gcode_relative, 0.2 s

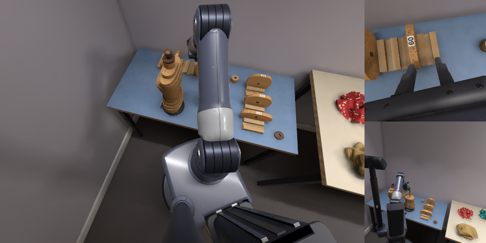R 682 -226 185, 37 -37 -85, -48 -86 16, 39. Base. Camera -1 133 876, 40 -14 -91, -33 -94 0

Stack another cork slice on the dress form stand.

G91 G1 X24.7 Y1.8 Z-23.2 A4.9 B-2.4 C-3.3 S39.3
